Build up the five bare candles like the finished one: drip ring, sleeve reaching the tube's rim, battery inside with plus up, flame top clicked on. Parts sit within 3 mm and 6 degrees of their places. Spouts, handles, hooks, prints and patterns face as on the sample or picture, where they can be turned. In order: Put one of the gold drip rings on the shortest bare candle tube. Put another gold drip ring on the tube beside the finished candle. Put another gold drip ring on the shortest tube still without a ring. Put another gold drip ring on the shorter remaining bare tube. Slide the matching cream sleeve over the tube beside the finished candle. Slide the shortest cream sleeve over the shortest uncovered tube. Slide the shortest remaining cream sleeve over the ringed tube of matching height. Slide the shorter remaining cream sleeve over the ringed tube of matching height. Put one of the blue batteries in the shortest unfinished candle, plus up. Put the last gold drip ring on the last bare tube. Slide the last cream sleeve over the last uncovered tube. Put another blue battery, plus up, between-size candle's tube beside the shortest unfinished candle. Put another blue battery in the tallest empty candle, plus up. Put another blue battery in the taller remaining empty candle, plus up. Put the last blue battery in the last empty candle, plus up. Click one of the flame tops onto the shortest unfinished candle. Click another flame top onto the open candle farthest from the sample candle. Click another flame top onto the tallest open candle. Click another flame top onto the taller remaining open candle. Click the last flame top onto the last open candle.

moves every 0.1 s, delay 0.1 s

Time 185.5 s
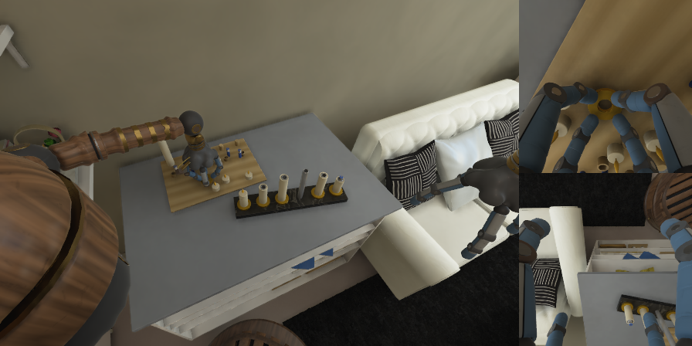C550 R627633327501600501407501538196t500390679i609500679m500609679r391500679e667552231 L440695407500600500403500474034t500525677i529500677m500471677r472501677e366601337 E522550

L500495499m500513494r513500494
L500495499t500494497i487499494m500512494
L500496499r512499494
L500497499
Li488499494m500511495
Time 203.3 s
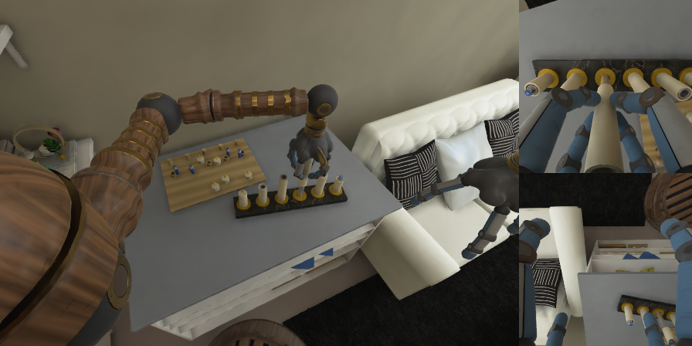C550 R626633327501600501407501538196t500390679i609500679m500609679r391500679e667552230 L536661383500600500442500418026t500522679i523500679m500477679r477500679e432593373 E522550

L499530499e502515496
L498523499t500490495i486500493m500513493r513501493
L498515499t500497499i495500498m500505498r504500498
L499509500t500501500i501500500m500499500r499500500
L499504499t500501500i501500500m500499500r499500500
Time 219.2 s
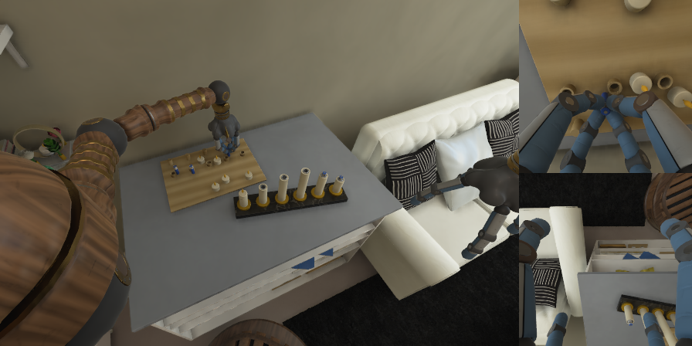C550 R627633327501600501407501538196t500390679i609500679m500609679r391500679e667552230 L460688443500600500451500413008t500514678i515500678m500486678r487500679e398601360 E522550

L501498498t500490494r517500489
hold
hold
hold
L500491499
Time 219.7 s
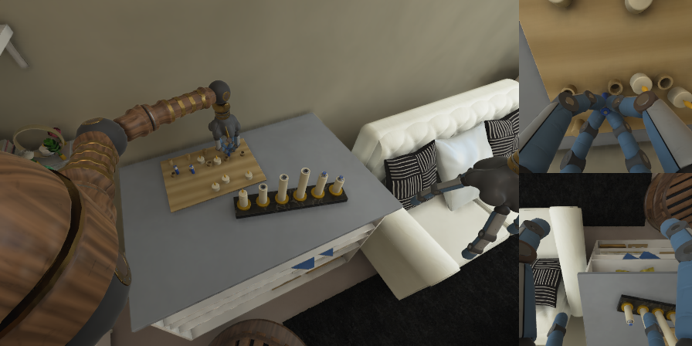C550 R627633327501600501407501538196t500390679i609500679m500609679r391500679e667552230 L461688443500600500451500413008t500515678i515500678m500487678r487500678e398601361 E522550

L501482498
L506471494
L514465488e500485505
L523465481e502484506
L530470475e505488506
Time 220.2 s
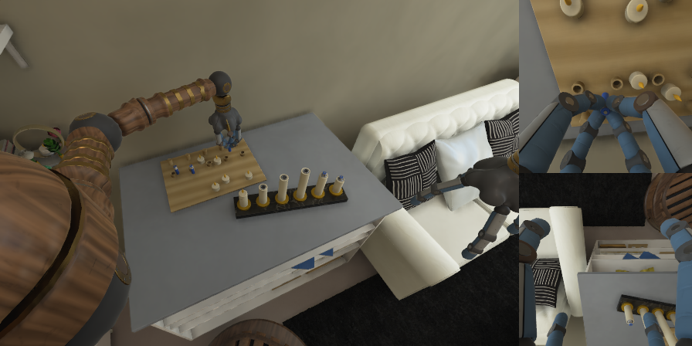C550 R627633327501600501407501538196t500390679i609500679m500609679r391500679e667552230 L464677441501600500451501413008t500515678i514500678m500487678r487500678e396596361 E522550

L534474472499501500500e509492507
L536478471499502500500e512494508
L536480471500502500500e515495509
L536480471500502500500e515495508
L536480470499502500500e518495509
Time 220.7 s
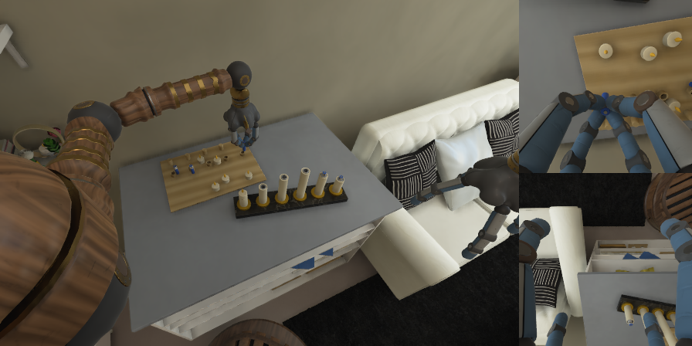C550 R627633327501600501407501538196t500390679i609500679m500609679r391500679e667551230 L485662424500600501449501414008t500515678i514500678m500487678r487500678e399590364 E522550

L536481470499502500500e520495510
L537481471499502499500e521494510
L537480471499502499500e523494510
L536480470500502500500e525494510
L535481470500502500500e527494510
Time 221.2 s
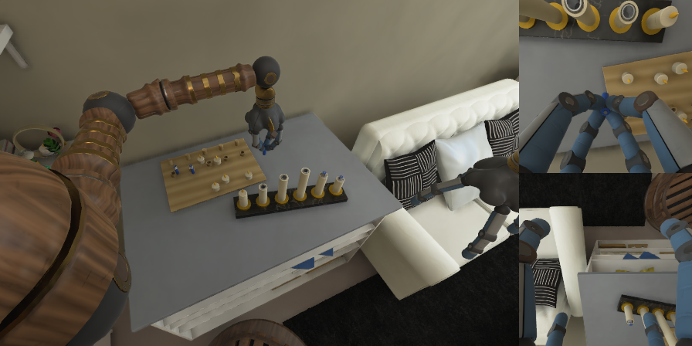C550 R627633327501600501407501538196t500390679i609500679m500609679r391500679e667552230 L504652410500600500446500416008t500515678i514500678m500487678r487500678e407587369 E522550

L536481470499502500500e529492510
L536481471
L536481471500501499500
L535484471500502499500
L531488474e530495506
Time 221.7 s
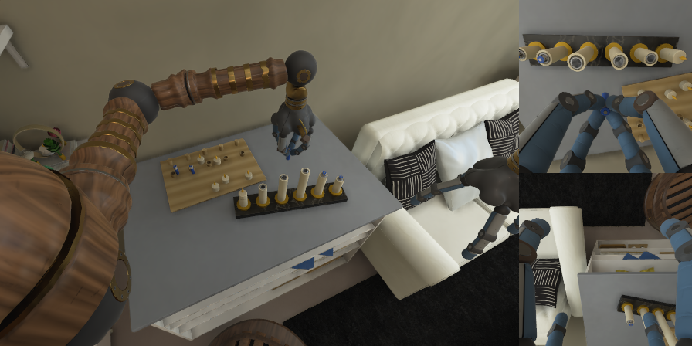C550 R626633327501600501407501538196t500390679i609500679m500609679r391500679e667552230 L524642393500600501444500417008t500515678i514500678m500487678r487500678e422583373 E522550

L526493478e528494505
L517500485
L508504492
L501503497
hold
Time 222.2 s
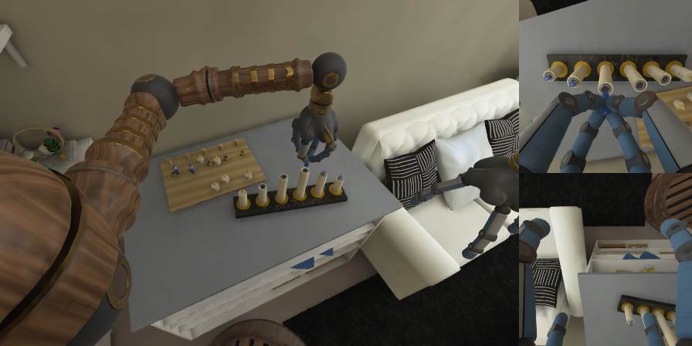C550 R626633327501600501407501538196t500390679i609500679m500609679r391500679e667551231 L537639383500600500443500418008t500515678i514500678m500487678r487500678e433581376 E522550

L499499499
hold
L499500499
L498505499
L498510500
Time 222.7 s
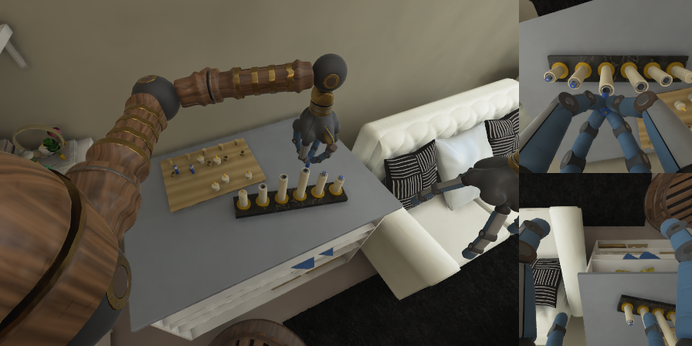C550 R626633327501600501407501538196t500390679i609500679m500609679r391500679e667551230 L537640383500600500443500418008t500515678i514500678m500487678r487500678e433582376 E522550

L498511500
L498509500
L498507499
L499505499m501516491r517499490
L499503499
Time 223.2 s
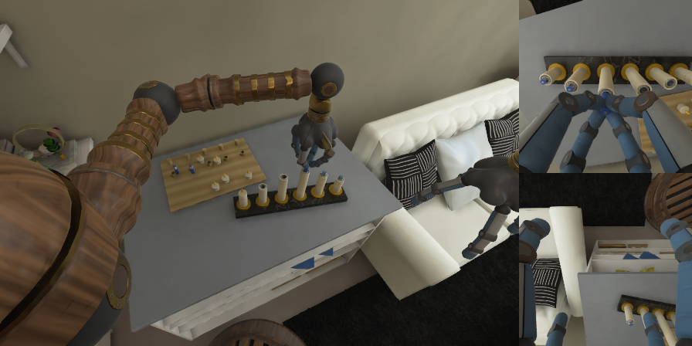C550 R626633327501600501407501538196t500390679i609500679m500609679r391500679e667551230 L537645383500600500443500418008t500515678i514500678m500487678r487500678e433585375 E522550

hold
hold
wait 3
L498499500
hold
hold
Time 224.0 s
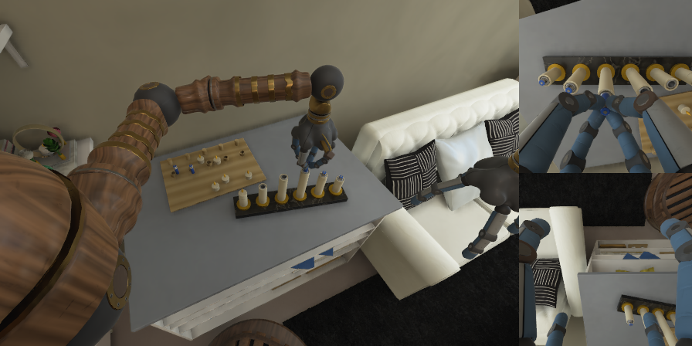C550 R626633327501600501407501538196t500390679i609500679m500609679r391500679e667551230 L537646383500600500443500418008t500514678i515500678m500487678r487500678e433586375 E522550

hold
L498507499
L498514499t500492496i487501493m500512493r513500493
L499514500t500497499i496500498m500504498r504500498e502505499
L499510500t500501500i501500500m500499500r499500500
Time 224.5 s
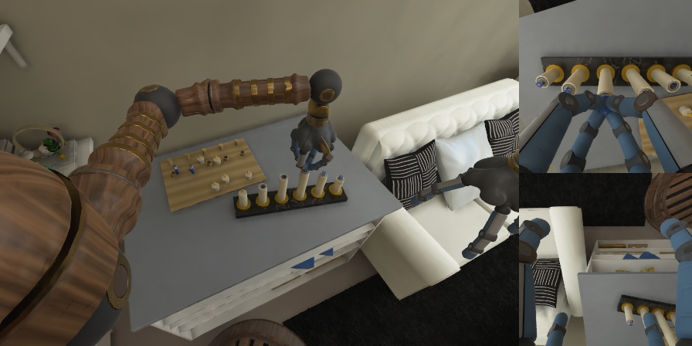C550 R626633327501600501407501538196t500390679i609500679m500609679r391500679e667551230 L537649383500600500443500418008t500515678i515500678m500486678r487500678e433588375 E522550

L498505499i501500500
Lt500502499i502500499m500498499r499500499
Lt500502499i502500499m500498499r498500499
L498498499
L497490500t500506500i506500500m500493500r492500500
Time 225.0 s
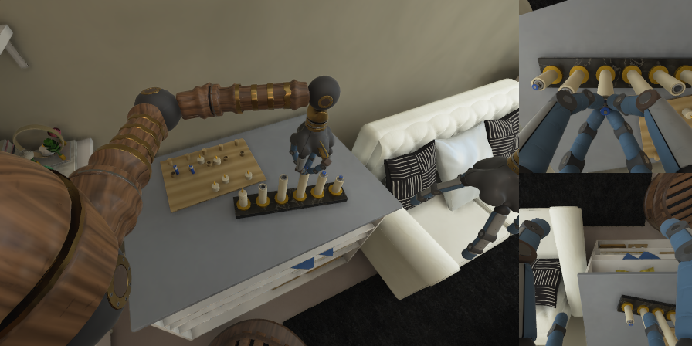C550 R626633327501600501407501538196t500390679i609500679m500609679r391500679e667552230 L536653383500600500443500418014t500517678i517500678m500484678r484500678e432589374 E522550

L492483502t500505501i505500501m500493501
L477483506t500504501i505500501r494500501
L461489510t500502501e469494496
L453498513e462498493
L451506513e459505489
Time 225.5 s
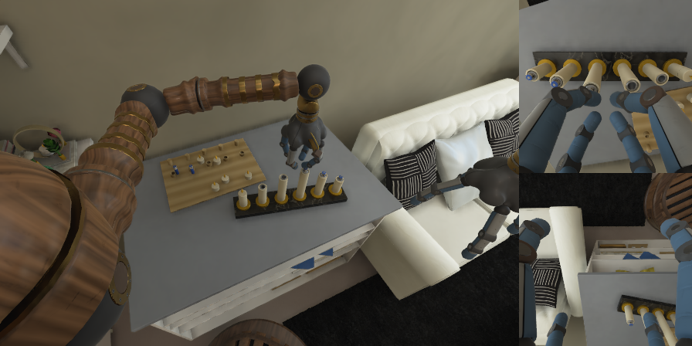C550 R626633327501600501407500538196t500390679i609500679m500609679r391500679e667552230 L524646387500600501443501418027t500523678i523500679m500477679r477500679e418586372 E522550

L452510513e461507487
L452512513e463506486
L453513513e465506485
L453512513e467505484
L452513513
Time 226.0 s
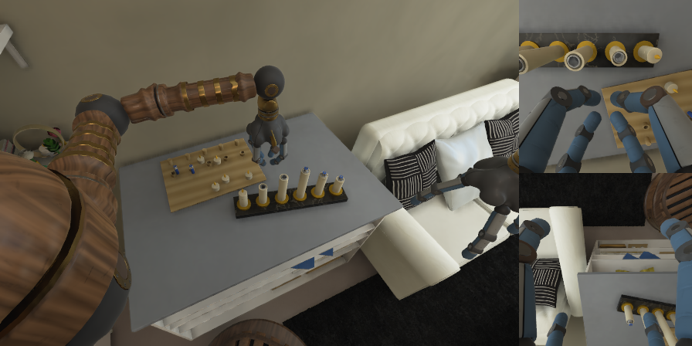C550 R627633327501600501407501538196t500390679i609500679m500609679r391500679e667552230 L498652395501600500442501418027t500523679i524500679m500477679r477500679e396589363 E522550

L452513513
L453512513
L453513513e474502482
L453513513e475500482
L453512513e477501482
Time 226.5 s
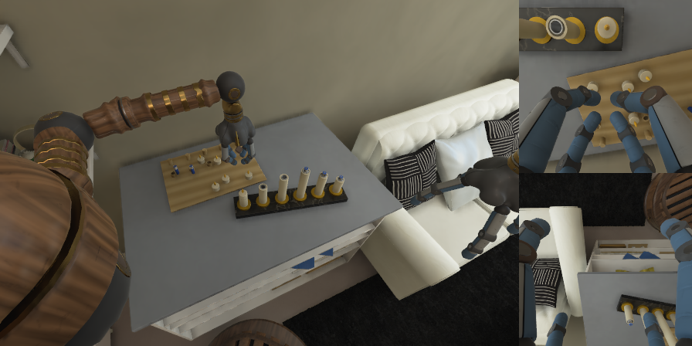C550 R627633327501600501407501538196t500390679i609500679m500609679r391500679e667552230 L475660402501600500442500418027t500523679i524500679m500477679r477500679e381592354 E522550

L453512513e479503482
L453512513e481503482
L453512513e483502483
L453513513e485503484
L454514513e487503486
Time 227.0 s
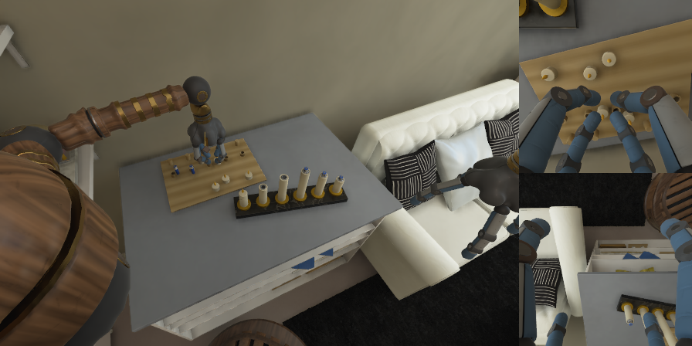C550 R627633327501600501407501538196t500390679i609500679m500609679r391500679e667552231 L446668411501600500442500418027t500523679i524500679m500477679r477500679e366594340 E522550

L456515512e489503487
L462515510
L470515507
L482514504
L491510502
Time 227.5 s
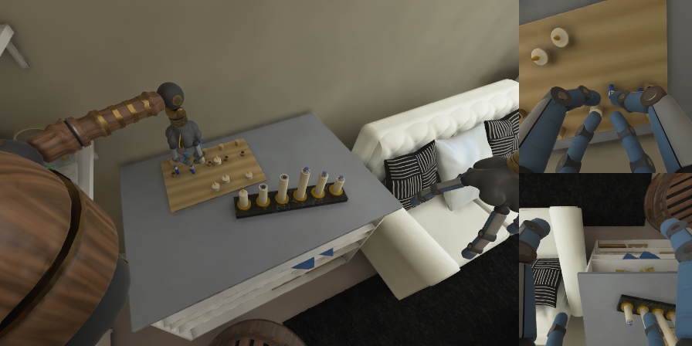C550 R627633327501600501407501538196t500390679i609500679m500609679r391500679e668552231 L425677417501600500443500418027t500523679i524500679m500477679r477500679e362597334 E522550

L497505500
hold
hold
hold
hold
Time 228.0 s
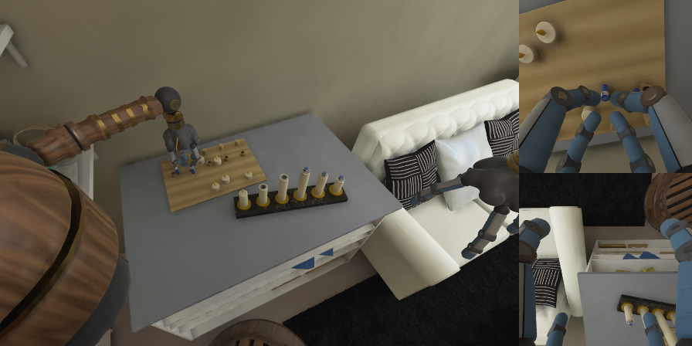C550 R627633327501600501407501538196t500390679i609500679m500609679r391500679e668552231 L424679418500600500443500418027t500523679i524500679m500477679r477500679e362597333 E522550

hold
L501499499
L502498499
hold
L500499499
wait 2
L500506499
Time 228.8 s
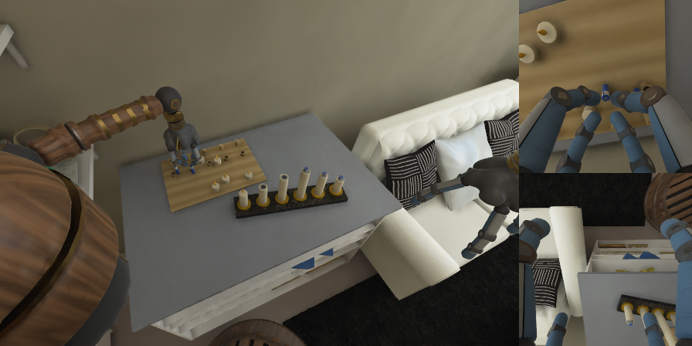C550 R627633327501600501407501538196t500390679i609500679m500609679r391500679e668552231 L424679418500600500443500418027t500523679i524500679m500477679r477500679e362597334 E522550

L500513499
L500516498
L500516498t500497500i497500500m500502500r502500500e505506503
L500513499t500495500i495500500m500505500r505500500
L500507499
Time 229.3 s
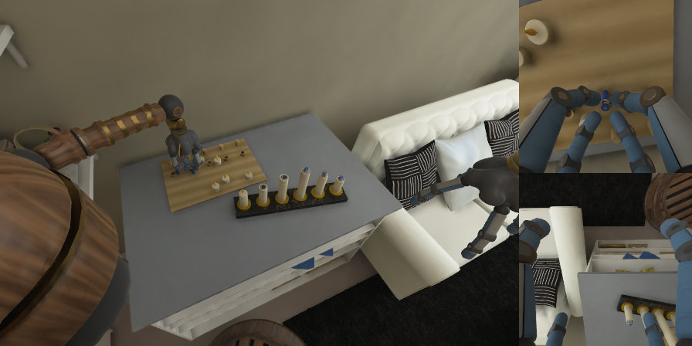C550 R627633327501600501407501538196t500390679i609500679m500609679r391500679e668552231 L424688417500600500443500418023t500521679i522500679m500478679r478500679e363601333 E522550

L501503499t500495500i495500500m500505500r505500500
L500500499t500495500i495500500m500505500r505500500
Lt500495500i495500500m500505500r505500500
Lt500495500i494500500m500505500r505500500
Lt500500499i499500500m500501500r506500500
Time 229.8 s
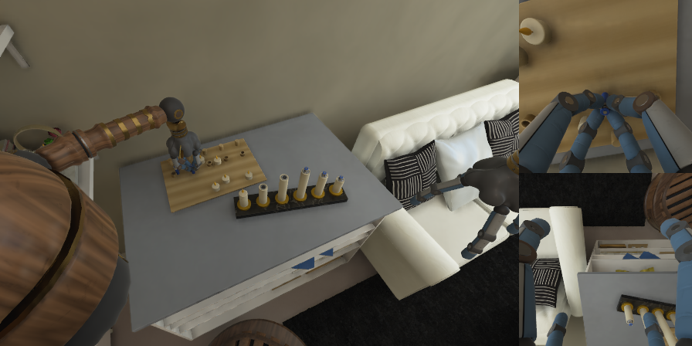C550 R627633327501600501407501538196t500390679i609500679m500609679r391500679e668552231 L424689417500600500443500418012t500515679i516500679m500484679r484500679e363602333 E522550

Lt500497498i495500497m500505497r505500497
Lt500492495i488500493m500512493r511500493
Lt500489494i483500490m500517490r515500490
L500498499t500492496i486500493m500513493r512500493
L500491499i487500492
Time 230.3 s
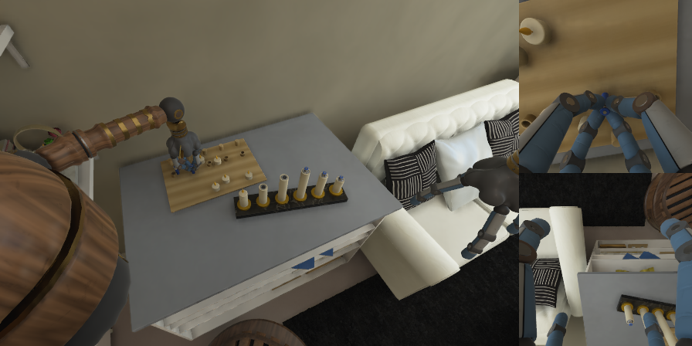C550 R627633327501600501407501538196t500390679i609500679m500609679r391500679e668552231 L424688417500600500443500418009t500514678i515500679m500485679r486500679e363602333 E522550

L502481498t500492496r512500493
L509471495i486500492m500513493
L519465491e502484510
L530467488t500491495i485500492m500515492r514500492e505485513
L538471485t500490494i483500490m500516490r516500490e510489516
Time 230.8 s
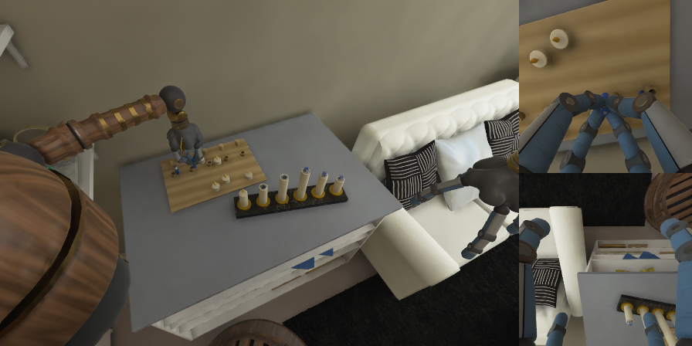C550 R627633327501600501407501538196t500390679i609500679m500609679r391500679e668552231 L430675415500600501443501418009t500514678i515500679m500485679r486500679e362596334 E522550

L543477482t500489493i482500489m500518489r517500489e513493517
L544480482
L545482482t500489494m500517490
L545483481
L545483481e522494522
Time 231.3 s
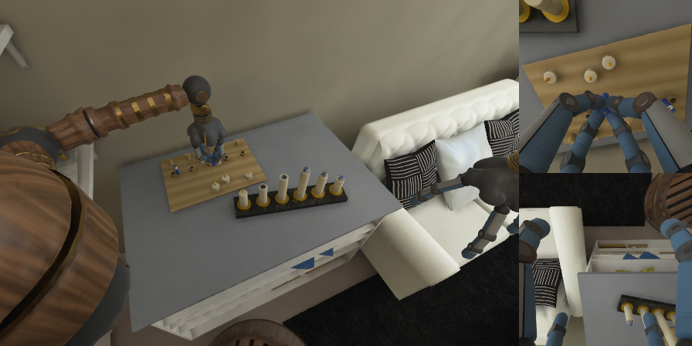C550 R627633327501600501407501538196t500390679i609500679m500609679r391500679e667552231 L454663406500600501443500418008t500514678i514500679m500486679r487500678e368593343 E522550

L545483481
L545483481
L545483481
L545483482e532493524
L545483482
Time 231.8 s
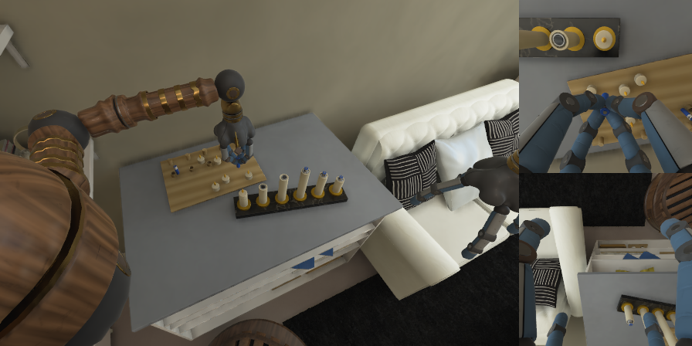C550 R627633327501600501407501538196t500390679i609500679m500609679r391500679e667552231 L480654396500600500443500418008t500513678i514500679m500486679r487500678e381591354 E522550

L545483482
L544483481e537494521
L544484481e538492520
L544486482e539495518
L539491484e538497515
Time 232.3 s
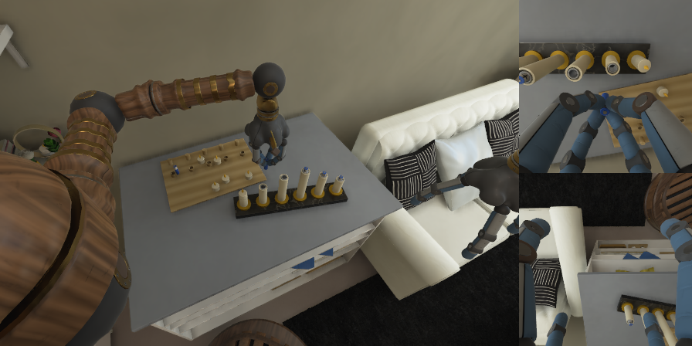C550 R627633327501600501407501538196t500390679i609500679m500609679r391500679e667552231 L507644385500600500443500418008t500513678i514500679m500486679r487500678e405585368 E522550

L532495486e532499511
L521500490
L511505494
L503504498
hold
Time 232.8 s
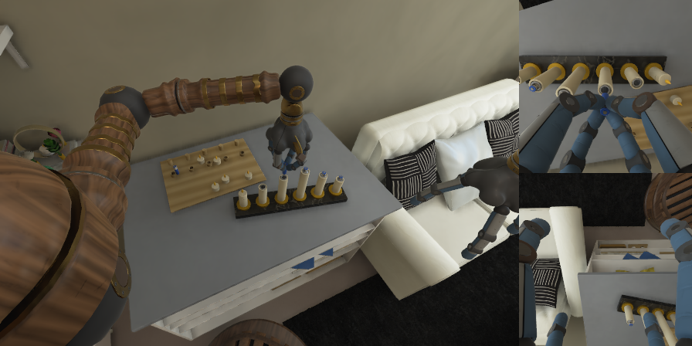C550 R626633327501600501407501538196t500390679i609500679m500609679r391500679e667552230 L518645380500600500443500418008t500513678i514500679m500486679r487500678e415586371 E522550

hold
hold
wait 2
L498500499
hold
hold
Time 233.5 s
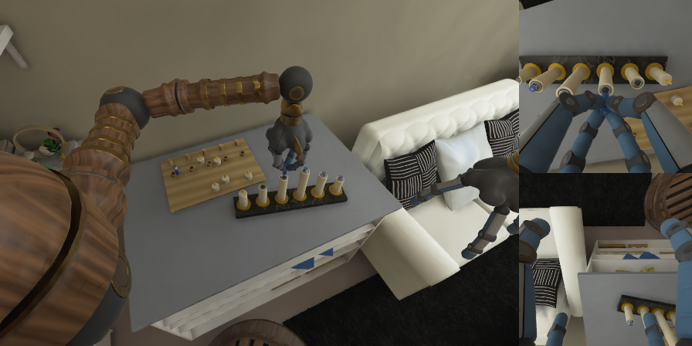C550 R626633327501600501407501538196t500390679i609500679m500609679r391500679e667552230 L518645380500600500443500418008t500513678i514500679m500486679r487500678e414586371 E522550

hold
L499505499
L499511499
L499511499
L499508499
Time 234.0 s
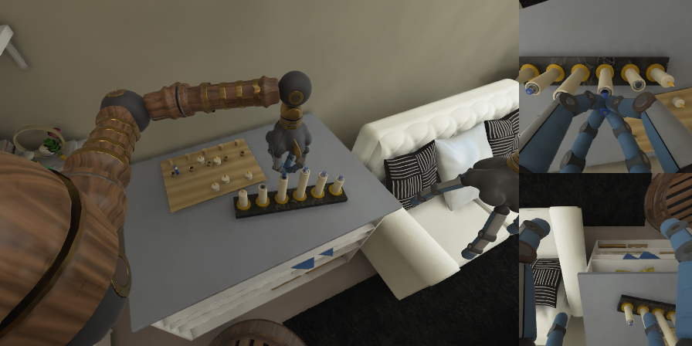C550 R626633327501600501407501538196t500390679i609500679m500609679r391500679e667552230 L518649380500600500443500418008t500513678i514500679m500486679r487500678e414589371 E522550

L499506500500500500500
L499505500
L499503499
hold
hold
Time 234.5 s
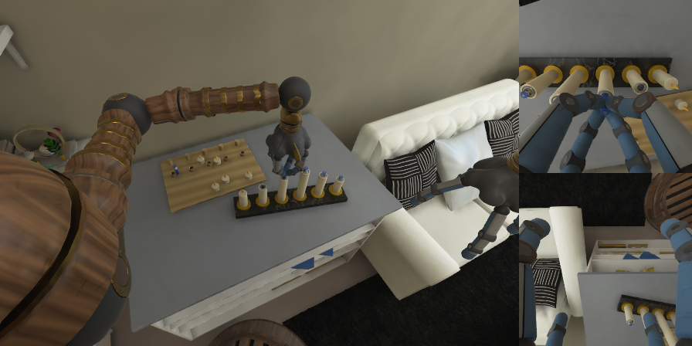C550 R626633327501600501407501538196t500390679i609500679m500609679r391500679e667552230 L518652380500600500443500418008t500513678i514500679m500486679r487500678e414590370 E522550

hold
L499507499
L499513500t500492496i486500492m501513493r512500493e500506499
L499514500t500497499i495500498m500505498r504500498e500505499
L499510500t500501500i501500500m500499500r499500500
L499505499t500501500i501500500m500499500r499500500
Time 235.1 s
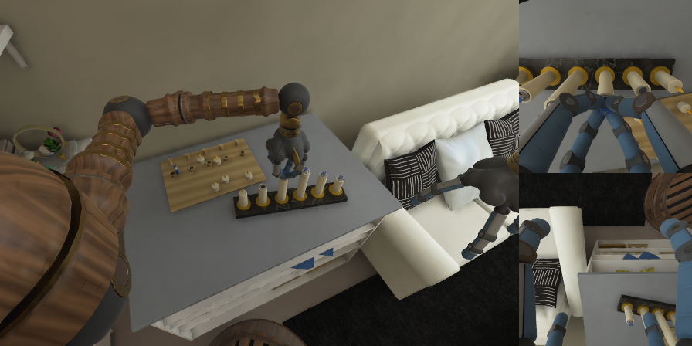C550 R627633327501600501407501538196t500390679i609500679m500609679r391500679e667552230 L518657380500600500443500418009t500514679i515500679m500485679r486500679e414592370 E522550

Lt500502499i502500499m500498499r498500499
Lt500502499i502500499m500498499r498500499
L498498500
L496490500t500507500i507500500m500493500r493500500
L492483501r493500501
